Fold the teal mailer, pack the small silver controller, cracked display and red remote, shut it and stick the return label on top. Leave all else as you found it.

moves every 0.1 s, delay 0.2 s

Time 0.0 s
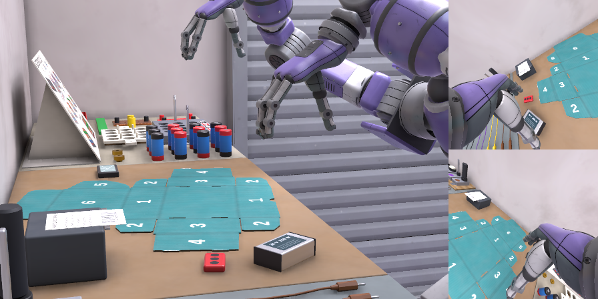C511 R495519603500600500406500465096t515488623i521606624m504606625r487607622e540522662 L528542504500600500594500535096t515512623i521394624m504394625r487393622e602527467

hold
B501497497
B502490488
B504482477
B506476470
B506474468
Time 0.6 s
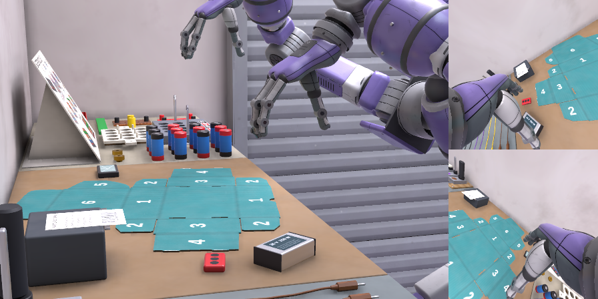C511 R494519612500600500405500468096t515488623i521606624m504606625r487607622e540522669 L523542511500600500595500532096t515512623i521394624m504394625r487393622e595527472

B505477472
B504484479
B502493490
hold
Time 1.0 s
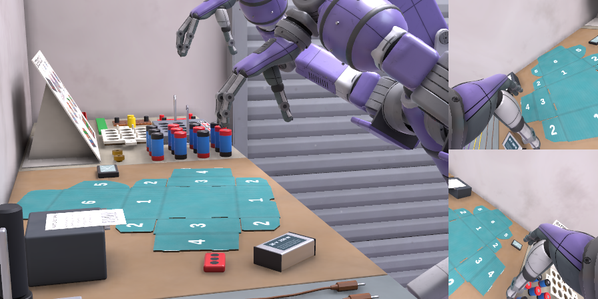C511 R490519634500600500403500477096t515488623i521606624m504606625r487607622e542522686 L511542532500600500597500523096t515512623i521394624m504394625r487393622e580527485

hold
hold
hold
hold
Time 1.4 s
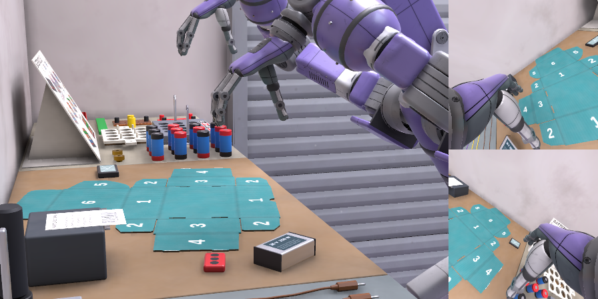C511 R491519634500600500403500477096t515488623i521606624m504606625r487607622e542522687 L511542531500600500597500523096t515512623i521394624m504394625r487393622e579527486

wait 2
R500501500 L500501500
Re501498502 Le501498499
Re502496504 Le502495499
R500501500e503494505 Le504493498
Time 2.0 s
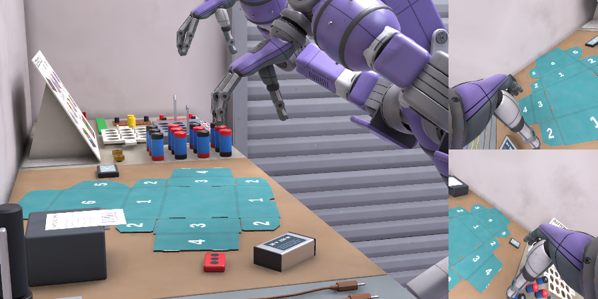C511 R490519634500600500403500477096t515488623i521606624m504606625r487607622e542522687 L511542532500600500597500523096t515512623i521394624m504394625r487393622e579527486

Re504494506 L499502500e504493498
Re505492506 Le504491498
Re505491506 L500501500e505490498
Re505491506 Le505490498
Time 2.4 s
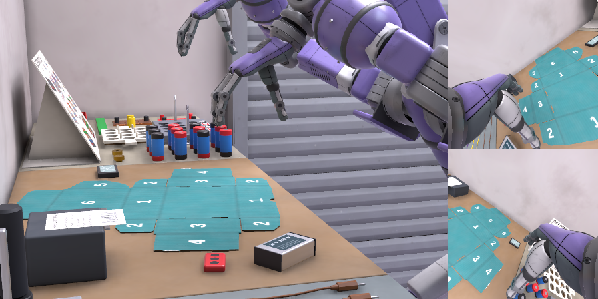C511 R490519634500600500403500477096t515488623i521606624m504606625r487607622e544519690 L511542532500600500597500523096t515512623i521394624m504394625r487393622e581523485

Re504492505 Le504492498
Re503492505 Le503492498
Re505490506 L500500500e504490498
R500500500e505490506 Le504489498
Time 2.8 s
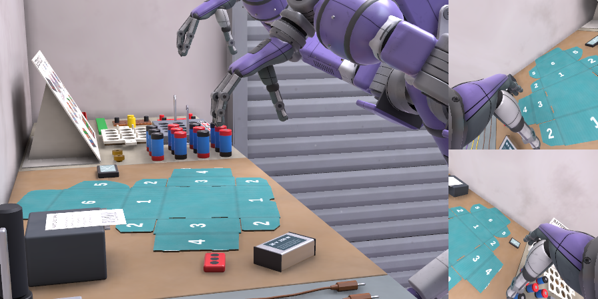C511 R490520634500600500403500477096t515488623i521606624m504606625r487607622e546515692 L511542532500600500597500523096t515512623i521394624m504394625r487393622e583519484

R500500500e505489506 L501500500e504489498
Re505489505 Le504489499
R500500500e504493504 L500500500e503492499
R500499500e502496502 Le501496500
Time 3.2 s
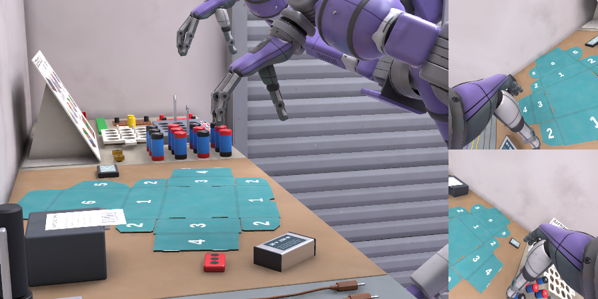C511 R490519634500600500403500477096t515488623i521606624m504606625r487607622e548511694 L511542532500600500597500523096t515512623i521394624m504394625r487393622e584515483

hold
hold
hold
R501500499
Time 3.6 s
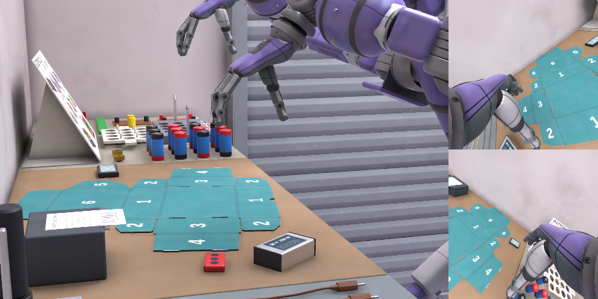C511 R490519634500600500403500477096t515488623i521606624m504606625r487607622e549509695 L511542532500600500597500523096t515512623i521394624m504394625r487393622e585513483

R501501496498500499500
R501503491494501498500
R502504485490501496500
R504506480487502494500
R506507474483503492500e499502500
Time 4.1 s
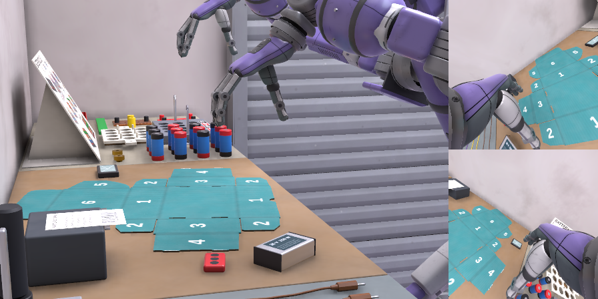C511 R491520632501600496403500478096t515488623i521606624m504606625r487607622e548510695 L511542532500600500597500523096t515512623i521394624m504394625r487393622e585513483

R509506469480504490500
R511505465477505487500
R512504462474506483500e496509498
R514500461471508479500e498509500
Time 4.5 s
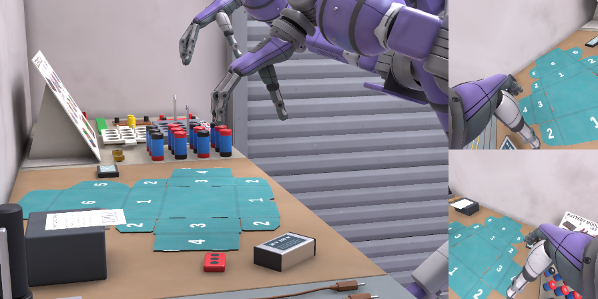C511 R495523618515593467402509481096t515488623i521606624m504606625r487607622e547513694 L511542532500600500597500523096t515512623i521394624m504394625r487393622e585512483

R515496460469510474500e498509500 L500499500
R515491462468511469500e498510500
R513487463466513463500e497512499
R509483467467515459500e498513500
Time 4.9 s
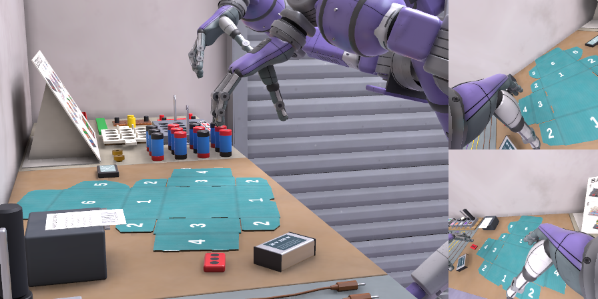C511 R502521599536560429408536485096t515488623i521606624m504606625r487607622e546516694 L511542532500600500597500523096t515512623i521394624m504394625r487393622e585512483

R504480472467515453500e498513500
R497479479467516448500
R488481486468516444500
R481484492468515439500
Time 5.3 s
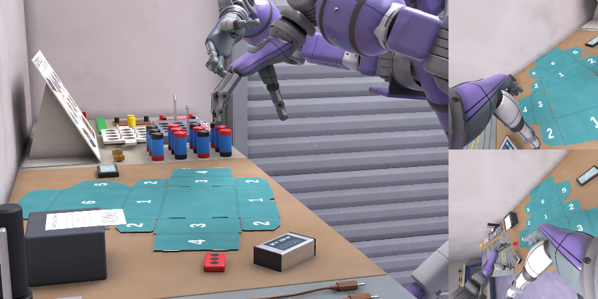C511 R505510584534491406444578473096t515488623i521606624m504606625r487607622e545522694 L511542532500600500597500523096t515512623i521394624m504394625r487393622e585513483

R474490498469514436500
R467495504467514431500
R463498509465513431500
R464498512464513434500
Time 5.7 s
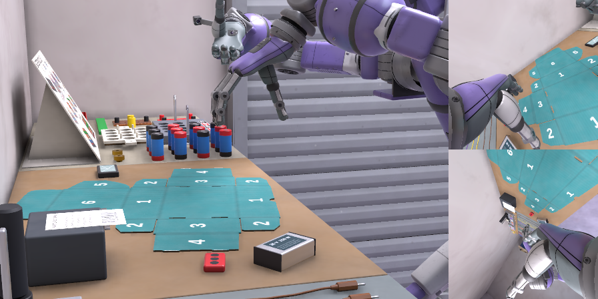C511 R493502582475441423514577437096t515488623i521606624m504606625r487607622e544529693 L511542532500600500597500523096t515512623i521394624m504394625r487393622e585512483

R469498513465512440500
R476499514468512447500
R482505513471512450500e497504496
R488514511476511452500e496507494
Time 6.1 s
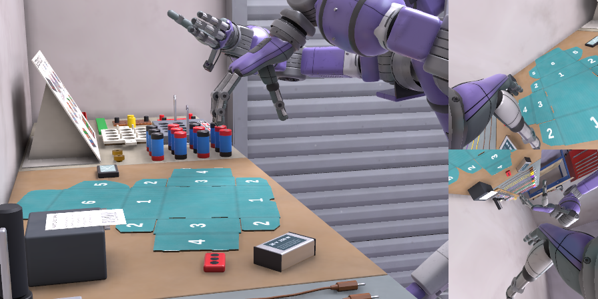C511 R476502589414468461541501409096t515488623i521606624m504606625r487607622e544532692 L511542532500600500597500523096t515512623i521394624m504394625r487393622e585512483

R492525509479511452500
R496531509483512456500
R499534509485513458500
R502534510486514460500
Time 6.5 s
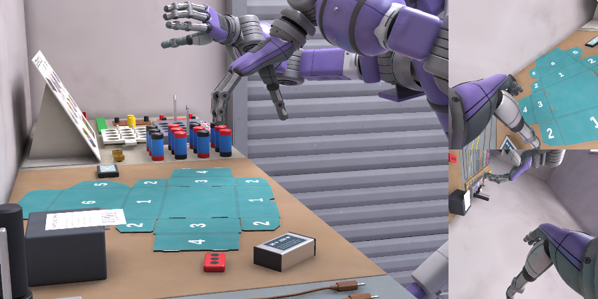C511 R471512594406526479505450414096t515488623i521606624m504606625r487607622e542534690 L511542532500600500597500523096t515512623i521394624m504394625r487393622e585512483

R504533511489514463500
R507531510491515467500
R510528509492515470500
R513525509494514473500
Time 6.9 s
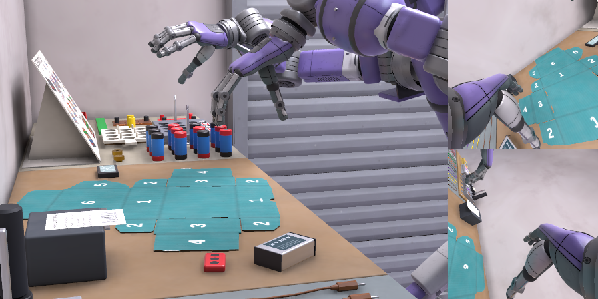C511 R473529599433573487456446428096t515488623i521606624m504606625r487607622e540535687 L511542532500600500597500523096t515512623i521394624m504394625r487393622e585512483

R514521509496513476500
R514517507497511479500
R512514506498510483500
R510511506499508487500
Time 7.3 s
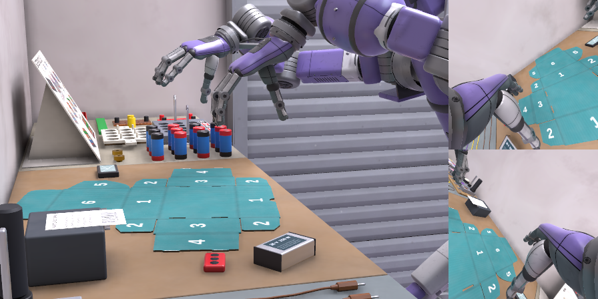C511 R480541603464593491424465445096t515488623i521606624m504606625r487607622e539535685 L511542532500600500597500523096t515512623i521394624m504394625r487393622e585512483

R509508505500507489500e498503497
R507505503500505492500
R504504501500502496500
R502502501500501498500
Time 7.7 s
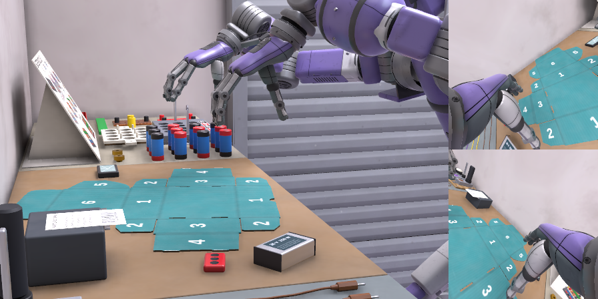C511 R485545605481598492413479455096t515488623i521606624m504606625r487607622e538535684 L511542532500600500597500523096t515512623i521394624m504394625r487393622e585512483

hold
hold
R494507500499498503500t500501500i500499500m500499500r500499500 L486509498501509504500t500499500i500501500m500501500r500501500
R488516500498496505500t500506501i500494501m500493500r500493500 L470520495502519509500t500494501i500506501m500507500r500507500
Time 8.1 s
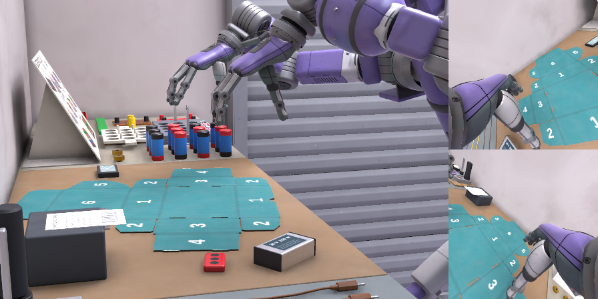C511 R486546605485599492411483457096t515488623i521606624m504606625r487607622e538536684 L511542532500600500597500523096t515512623i521394624m504394625r487393622e585512483

R484523501497494506500t500511501i500489501m500488500r500488500 L458528493503526512500t500489501i500511501m500512500r500512500
R481526501496493507500t500515501i500486501m500488500r500488500 L451532492503532515500t500485501i500514501m500512500r500512500
R481526501496494507500t500513500i500488500m500488500r500488500 L452532492503531515500t500487500i500512500m500512500r500512500
R483523501496494506500t500512500i500489500m500488500r500488500 L456529492503527515500t500488500i500511500m500512500r500512500
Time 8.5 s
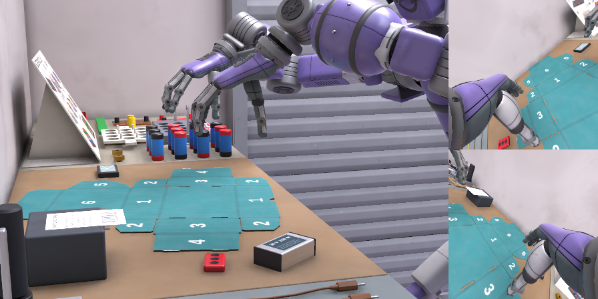C511 R482552605479597489415476453091t515494624i521599625m504600625r488600622e540540686 L499549530490599504599510499091t515506624i521401625m504400625r488400622e586520481

R486520501496495505500t500511500i500489500m500488500r500488500 L461525493503524513500t500489500i500511500m500512500r500512500
R487518501497496505500t500506500i500495500m500495500r500495500 L465522493502521512500t500494500i500505500m500505500r500505500
R490513501498497504500t500505500i500495500m500495500r500495500 L473517495502515509500t500495500i500505500m500505500r500505500
R495507501t500508500i500496500 L487509497501507505500t500492499i500504499e491507508
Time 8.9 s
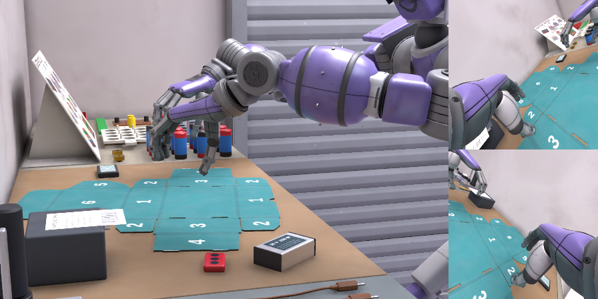C511 R473563605471594480423465447056t515511624i521582626m504583625r488583622e544547689 L478562527473595517584532456057t515489624i521418626m504417625r488417622e579535486

Rt499500500i500498500m500498500r500498500 L497501499t499500500i500502500m500502500r500502500e499499501
Rt500507499i500495499m500497499r500499500 Lt500493500i500505500m500503500r500501500
Rt500498500i500501500m500499500 Lt500503500i500499500m500501500
R494506501 L494508498i500499500
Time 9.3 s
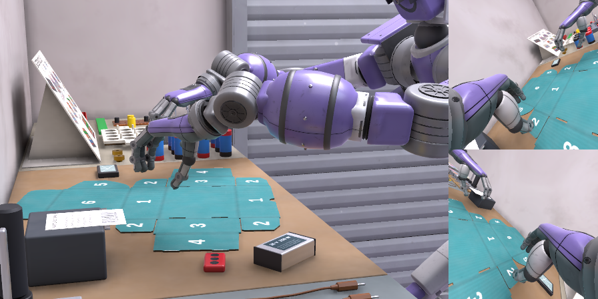C511 R471565606469593478425462446048t515516624i521579626m504580625r488580622e545548690 L472565526469593521577538448049t515484624i521421625m504420625r488420622e576537489

R482520505 L482521492
R474531509t500498500 L473531489
R472535511 L471534488
R477530509 L478530490
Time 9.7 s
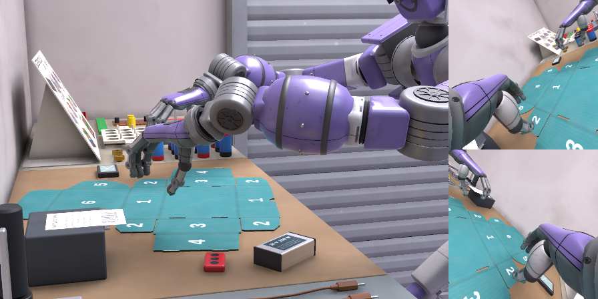C511 R466571607469593478425463446049t515515624i521579626m504579625r488580622e545550688 L467571524469593521577538448050t515486624i521421625m504421625r488420622e571541495

R487523506 L487523493
R495515503e501502500 L494515496
R498510502 L498510498
R499505501 L500506499499500500500
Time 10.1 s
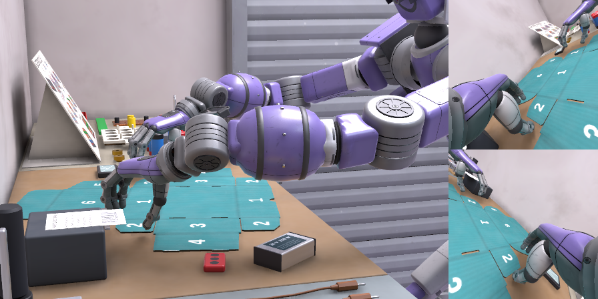C511 R458583610470593478425463446050t515514624i521579626m504579625r488580622e544553686 L459583520469593522577538448050t515486624i521421625m504421625r488420622e563545505

R500504500 L500504500
L499504500t500501501
hold
Rt499498501 Lt499501501
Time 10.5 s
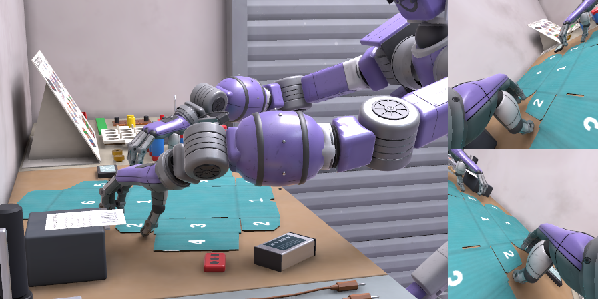C511 R458584611469593478425462446049t515515624i521579626m504579625r488580622e544553686 L459584520469593521577537448049t515485624i521421625m504421625r488420622e563545505

R501503498 L501504502
R505502494 L504503506t499502500
R510502494t500497500 L510502508
R516502498t502496500 L516502507
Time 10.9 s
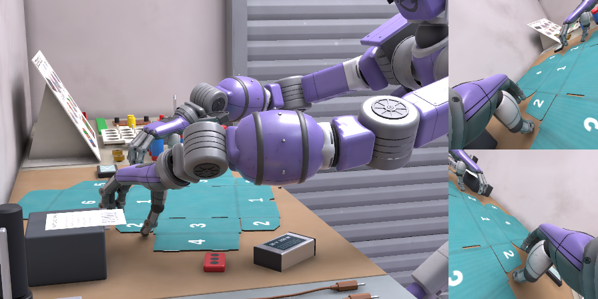C511 R458584610469593478425463446048t514516625i521579626m504579625r488580622e544554686 L459584520469593520577537448049t514484624i521421625m504421625r488420622e564546504

R521502502 L521502506e523502475
R524501504500499500500t502495500 L526502505t502504501
R525501505500498500500t502494500 L531502505501499500500
R525502504500497500500t502494500 L535502504501497500500t502505501
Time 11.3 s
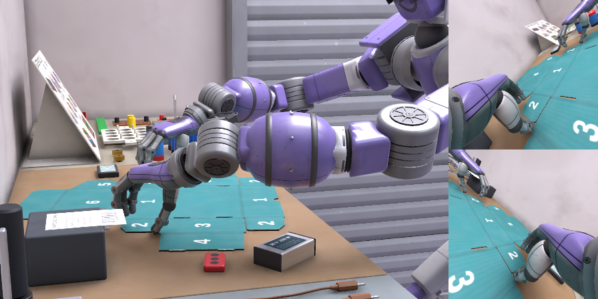C511 R465584610469593478425462446048t514516624i521579626m504579625r488580622e548554691 L466584523469593520577537448048t514484624i521421625m504421625r488420622e573547494

R525502503500496500500 L538502504500496499500t502506500
R524502503500495499500 L538502504500496499500t502506500
R522502502500495499500 L539503504501495500500t502506500e533488478
R521502500500494500500t501495500 L541503503501494500500
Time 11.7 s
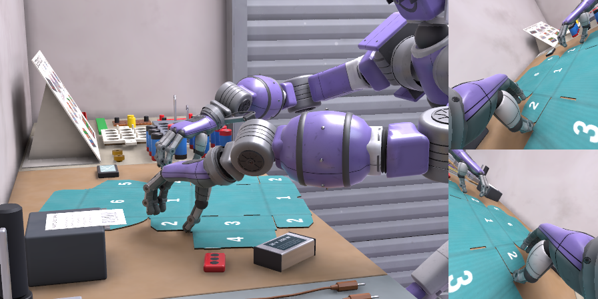C511 R476584611470592477428462442049t515515624i521579626m504579625r488580622e554553697 L481584525468593518579537451049t514484625i521421625m504421625r488420622e588544482

R520502499500493500500 L541503503501494499500t502506500
R519502499500493499500 L540503503501493499500t502506500
R517502499500494499500t501495501 L536503503501494499500
R516502499500495499500 L533502503501495499500t502507500
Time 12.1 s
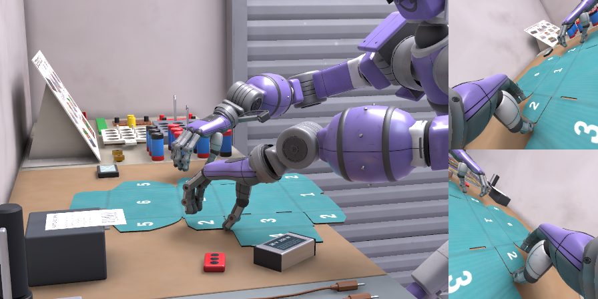C511 R484584612472592474434462435050t515514624i521579626m504579625r488580622e557550701 L498584526466593516583538459049t515484624i521421625m504421625r488420622e602541475

R516502500500497499500 L526502503
R516502501500498500500 L522502504500498500500t501506500
R513502502 L516502503
R506501502 L508501501
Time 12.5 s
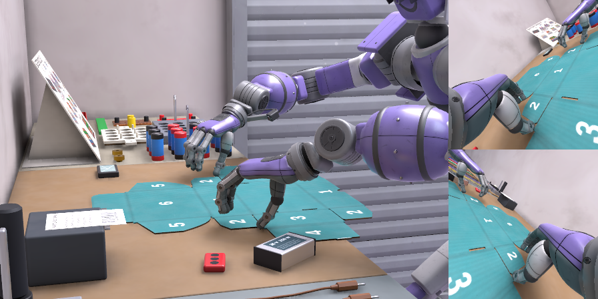C511 R491584611474593473438462431050t515514625i521579626m504579625r488580622e560548704 L510584527465593514586538465050t516486624i521421625m504421625r488420622e612541473

R501496502 L502496499t500505500
R497486503t501495500 L499487496
R496483503t500499500 L499483496t499499500
R498490502t499503500 L500490498t499496500
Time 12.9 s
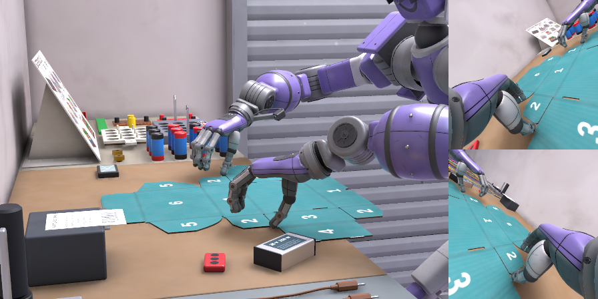C511 R493584612474593472438462431052t516512625i521579626m504579625r488580622e561547705 L513584527465593514586537465053t516489624i521421625m504421625r488420622e614540472

Rt499504500 Lt499495500
hold
hold
B496500500
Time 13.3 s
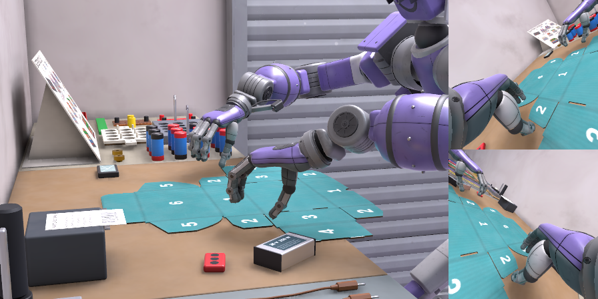C511 R492579613474593472438462431052t515512625i521579626m504579625r488580622e561545705 L513579526465593514586538465052t515488624i521421625m504421625r488420622e614538472

B485500500
B469499500
L503498500500500500500 B457499500
B453499501
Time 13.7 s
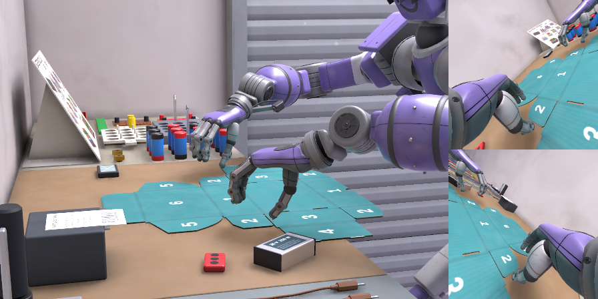C511 R494580613475593472438462431051t515514625i521579626m504579625r488580622e564545706 L515580526465593514586537465050t515486624i521421625m504421625r488420622e617538472

B461499501
B475499500
hold
L497502500
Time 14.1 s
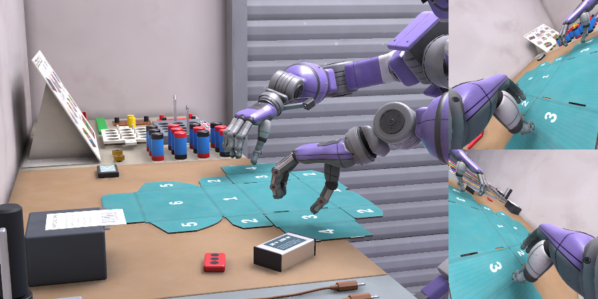C511 R515578619474592472438462431051t515514625i521579626m504579625r488580622e584545711 L535579531465593514586538466050t515486624i521421625m504421625r488420622e637538478

R497502499500499499500
hold
hold
hold
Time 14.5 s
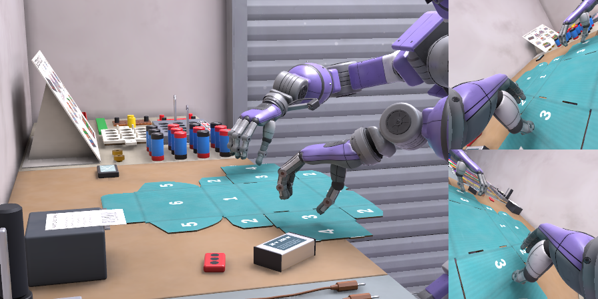C511 R514579619475593472439462431051t515514625i521579626m504579625r488580622e583545711 L535579531465593514586537466050t515486624i521421625m504421625r488420622e636538478

hold
L492500503497509497500r500503500
R502499500500499500500 L484499505493519494500t500491500i500505500m500503500
R508497498498492501500 L478498507491526493500t500498500i500502500m500502500r500502500
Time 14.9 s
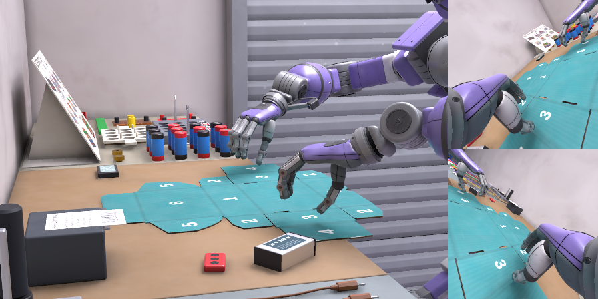C511 R514579619475593472439462431051t515514625i521579626m504579625r488580622e583545711 L535579532466593514586536464050t515486624i521421625m504421625r488420622e634538478

R515494496497485502500 L477498509491529492500t500492499i500505499m500503499
R523491495496480502500 L476497511491531492500t500502500i500499500m499500500
R529490493494476502500e509502505 L475498512491531492500m500499500
R535490493492474503500e511509504 L473498514490531492500m500499501
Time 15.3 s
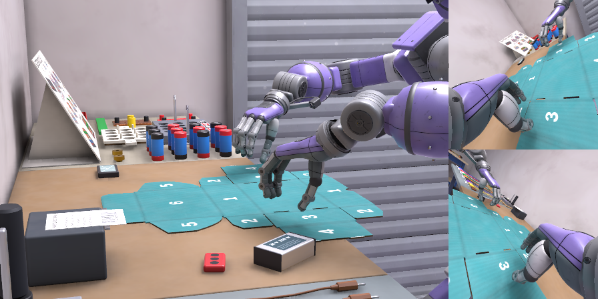C511 R520577617478591466451459423051t515514625i521579626m504579625r488580622e585542713 L526579535483598512568520429041t515480624i521425625m504424625r488423622e614538485

R542496494490477503500e516507507 L473499517491527493500
R550501497488480502500 L473500522492522494500
R557507500487483501500 L475504529495513496500
R557511501486486501500 L479510531497505499500
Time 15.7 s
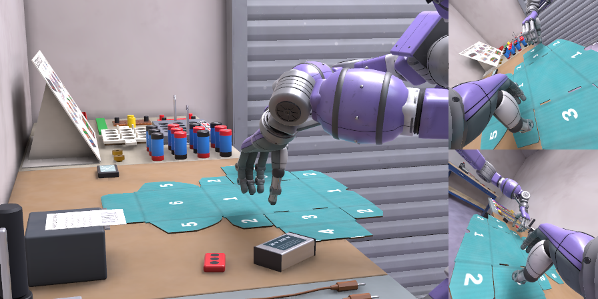C511 R537574614489585448482447417051t515514625i521579626m504579625r488580622e593544717 L515578542498600503532504405045t515483624i521423625m504423626r488423622e589535504

R550515496485489501500e524510507 L484517526
R536518490485495502500e524532499 L490520517
R522527484485508503500e539556492 L495519508500500500500
R510531482486520502500e553568481 L499514502
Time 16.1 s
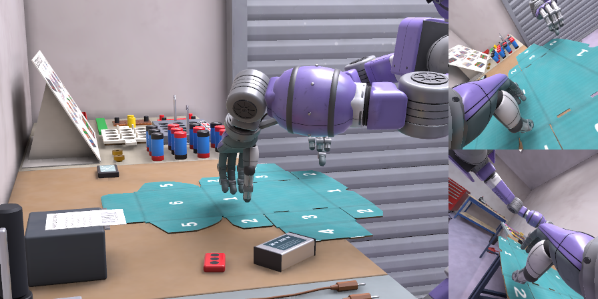C511 R559579613498572430497430428051t515514625i521579626m504579625r488580622e604550720 L507583553500600500523500403045t515483624i521423625m504423626r488423622e580537517

R499522481491522501500e544556477 L501508500
R489508481496518500500e520534480 L501508499m500499500
R483501482499513500500e499519486
R483499485500509500500
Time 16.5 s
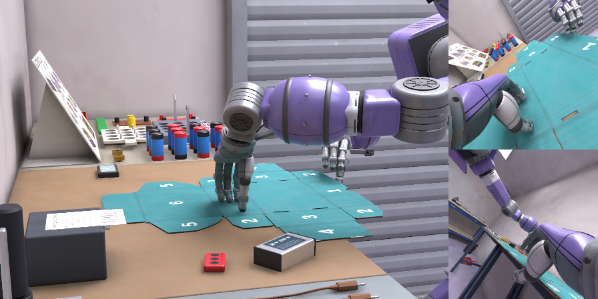C511 R561588604476559423483419444051t515514625i521579626m504579625r488580622e620573711 L506587555499600500523500403045t515483624i521424625m504424625r488423622e580538518

R489499492500505500500 Lm500498500
hold
R499500499t499501499 Li500498501
hold
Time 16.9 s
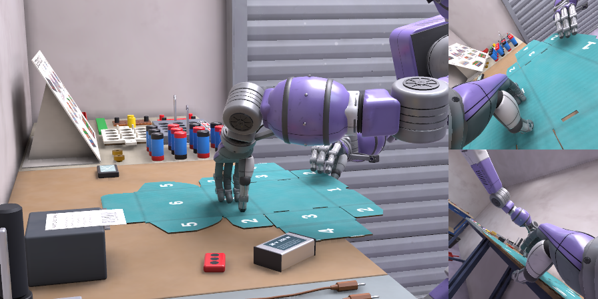C511 R556588599468558426477419447051t516513625i521579626m504579625r488580622e617576709 L506587555500600500523500403045t515484624i521424625m504424625r488423622e580538518

hold
Rt499501500 Lm500501500
Rt499501500 Li501497500
R498501500
R497501500 Lt501498500
Lt501499501
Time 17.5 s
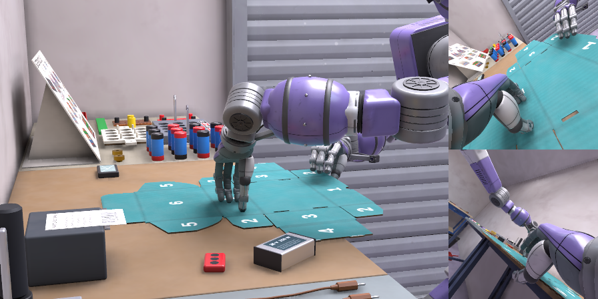C511 R556588599467558426477419447050t515514624i521579626m504579625r488580622e617576709 L506587555500600501523501403045t515484624i521424625m504423625r488423622e580538518

Li500497501
Rt499501500 Lt501499501
hold
R499493499501497499500
R499480499502492499500 Lt501499500
